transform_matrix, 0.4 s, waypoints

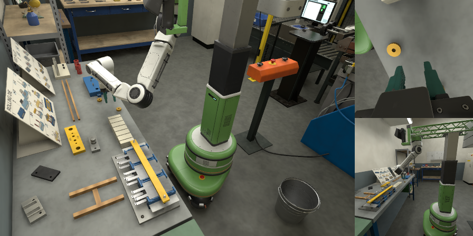R 618 -177 69, 0 0 -100, 100 -9 0, 38. Base. Camera 868 1013 841, -41 -68 -61, -87 48 5
matrix: 0.092 0.996 -0.002 0.618 0.996 -0.092 -0.002 -0.177 -0.002 -0.001 -1.000 0.069; gripper: 0.038
base: 0.000 0.000 0.000

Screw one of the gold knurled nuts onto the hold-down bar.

matrix: 0.093 0.996 0.004 0.588 0.996 -0.093 -0.002 -0.148 -0.002 0.004 -1.000 0.070
